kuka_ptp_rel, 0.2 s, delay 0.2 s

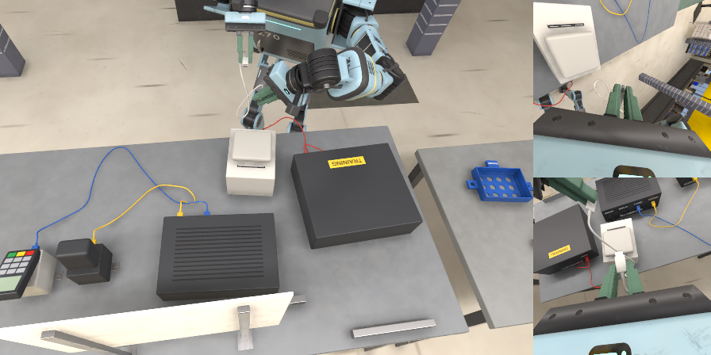R joints 153 23 -82 114 -93 83 73, 467 -1 331, 60 24 -77, 37 -93 0, 16. L joints 128 28 -61 69 115 -89 -129, 599 94 334, 3 -70 -71, 1 -71 70, 8. Torso joints 343. Base. Camera 1220 311 1012, -50 -14 -85, -35 94 5

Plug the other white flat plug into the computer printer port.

R: GRIP(0.0)
L: PTP_REL {A1 0.00, A2 0.03, A3 0.01, A4 0.08, A5 0.01, A6 0.01, A7 0.04}
L: GRIP(0.0)
SET_base({forward -3.7, left 0.4, turn_left -0.42})
